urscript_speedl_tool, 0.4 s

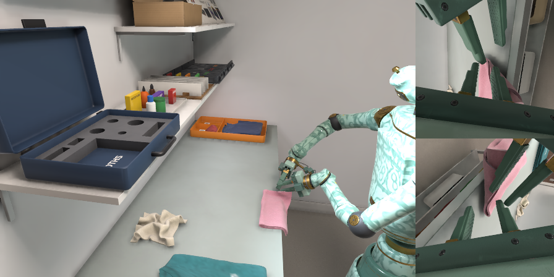R 356 766 1247, -55 58 -61, -13 -77 -62, 39. L 359 752 1204, -76 48 44, 42 88 -24, 23. Base. Camera 1606, 0 38 92, 100 0 0

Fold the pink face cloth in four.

speedl(in_tool([-0.003, 0.005, 0.013, 0.03, 0.18, 0.07]), a=5) # right
rq_move(163) # right
speedl(in_tool([0.000, 0.007, -0.001, 0.00, 0.00, 0.00]), a=5) # left
rq_move(233) # left
set_base([0.000, 0.000, 0.000])
